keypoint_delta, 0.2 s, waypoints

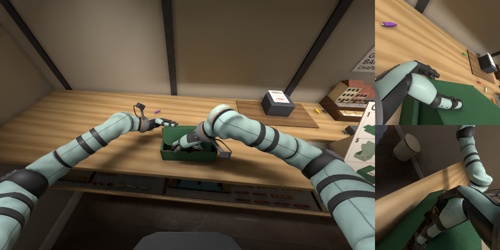R 5 425 278, 1 96 28, -100 3 -6, 81, tips 15 -10 103, 18 89 104, 4 89 105. L -56 424 392, 96 18 -19, -6 -57 -82, 68, tips 28 2 104, 17 -77 106, 3 -82 105. Base. Head 0 39. Camera 1363, 0 73 69, 100 0 0

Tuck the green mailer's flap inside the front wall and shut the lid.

R501497502494507482503504484t498500500i500500500m497501499 L502505493499517495499500515t486502500i500495500m500500500 B500500500
